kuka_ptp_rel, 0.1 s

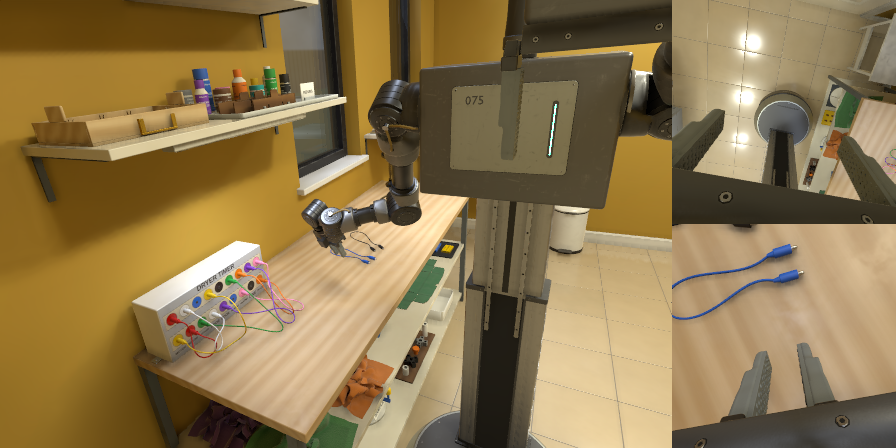R joints -34 5 62 97 43 -109 89, -128 -578 87, -44 12 -89, 26 97 0, 27. L joints 138 -1 -133 65 -78 61 143, 574 128 642, 0 0 -100, 0 -100 0, 110. Torso joints 931. Base. Camera 942 118 717, -78 -51 -38, -52 85 -8

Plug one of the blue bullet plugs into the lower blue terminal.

R: PTP_REL {A1 0.44, A2 0.37, A3 3.32, A4 -4.27, A5 1.68, A6 -0.94, A7 1.43}
